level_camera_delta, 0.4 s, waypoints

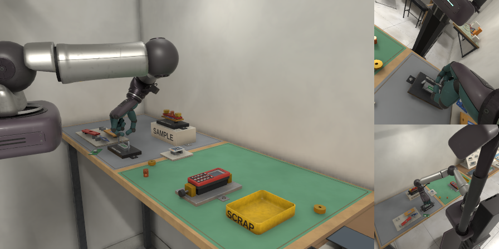R -230 317 1059, 2 100 -2, -80 0 -60, 0, tips 17 34 107, 19 56 108, 6 43 74, -9 40 66, -21 39 60. Base. Camera 379, 0 25 97, 100 1 0

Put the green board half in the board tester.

R497497501500502500512t500490500i498514500m500500501r500500500l500500500 B501501500
